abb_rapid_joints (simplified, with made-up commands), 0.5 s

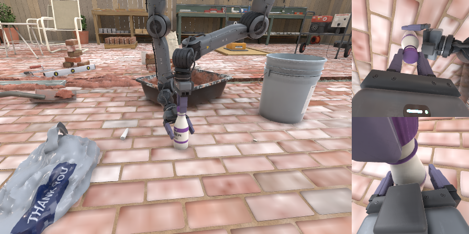R joints -3 4 -89 16 50 28 55, 200 -83 78, 67 56 -50, 64 -77 0, 94. L joints -10 -8 -59 74 44 -71 132, 191 -90 200, 0 0 -100, -90 -44 0, 39. Torso joints 15. Base. Camera 944 49 522, -88 -19 -43, -22 98 1
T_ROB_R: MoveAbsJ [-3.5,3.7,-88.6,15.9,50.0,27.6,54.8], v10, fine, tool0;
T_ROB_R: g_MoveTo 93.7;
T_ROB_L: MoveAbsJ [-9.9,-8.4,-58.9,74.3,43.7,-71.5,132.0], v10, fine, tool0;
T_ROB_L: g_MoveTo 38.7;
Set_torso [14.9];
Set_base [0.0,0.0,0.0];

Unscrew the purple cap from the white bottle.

T_ROB_R: MoveAbsJ [-3.9,17.5,-97.6,37.7,52.8,15.0,53.0], v200, fine, tool0;
T_ROB_L: MoveAbsJ [-7.8,-5.5,-62.0,80.1,46.9,-77.3,131.4], v60, fine, tool0;
T_ROB_L: g_MoveTo 29.1;
Set_base [0.0,0.3,0.0];
